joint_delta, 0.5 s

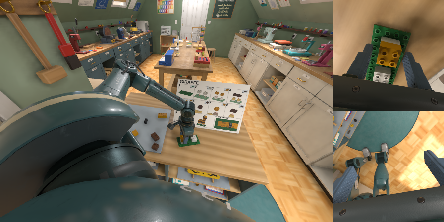R joints -24 133 30 118 -55 72 -137, 379 -263 316, 0 0 -100, 0 -100 0, 110. L joints 89 60 -120 108 79 -61 22, 398 293 43, 0 -1 -100, 50 87 0, 50. Torso joints 459. Base. Head 50 41. Camera 83 65 575, 48 58 -66, 77 -64 0

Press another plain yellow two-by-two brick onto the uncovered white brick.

R500500500501500500501500 L539563513537520457448500 B500500500 E499500
